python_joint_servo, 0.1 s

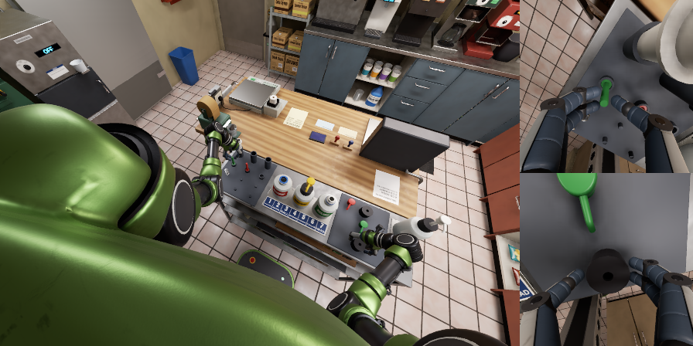R joints 27 1 87 38 -98 75, 435 -329 33, 0 -2 -100, -18 -98 2, 63, tips 0 -40 146, 12 40 147, -12 40 147. L joints 34 24 64 37 -90 87, 549 468 80, -3 4 -100, 53 -85 -5, 14, tips 0 15 144, 12 -16 145, -12 -16 145. Torso joints 832. Base. Camera 93 33 933, 44 24 -86, 48 -88 0
right.servo_j([0.474, 0.013, 1.511, 0.658, -1.716, 1.306])
right.gripper.move(0.063)
right.move_thumb(0.000, -0.040, 0.146)
right.move_index(0.012, 0.040, 0.147)
right.move_middle(-0.012, 0.040, 0.147)
left.servo_j([0.601, 0.422, 1.111, 0.650, -1.570, 1.516])
left.gripper.move(0.014)
left.move_thumb(0.000, 0.015, 0.144)
left.move_index(0.012, -0.016, 0.145)
left.move_middle(-0.012, -0.016, 0.145)
torso.move(0.832)
base.move(0.000, 0.000, 0.000)

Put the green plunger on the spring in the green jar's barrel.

right.move_thumb(0.000, -0.041, 0.146)
right.move_index(0.012, 0.041, 0.147)
left.servo_j([0.601, 0.423, 1.091, 0.650, -1.553, 1.502])
left.move_thumb(0.000, 0.018, 0.146)
left.move_index(0.012, -0.017, 0.146)
left.move_middle(-0.012, -0.017, 0.146)
